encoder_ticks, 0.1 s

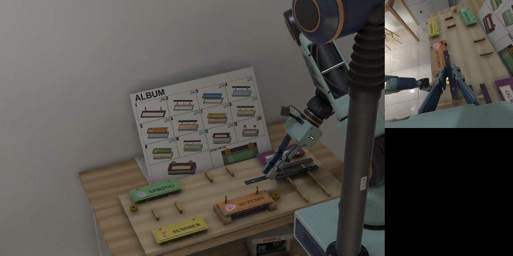R joints -10 47 -33 118 71 70 14, 426 58 109, -1 67 -74, 100 1 0, 15. Torso joints 411. Base. Camera -927 765 1214, 80 -28 -53, -36 -93 -5
1938,2586,1675,3390,2857,2844,2213,15,411,0,0,2048

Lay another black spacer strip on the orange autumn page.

1871,2565,1691,3429,2907,2809,2229,0,410,0,0,2048
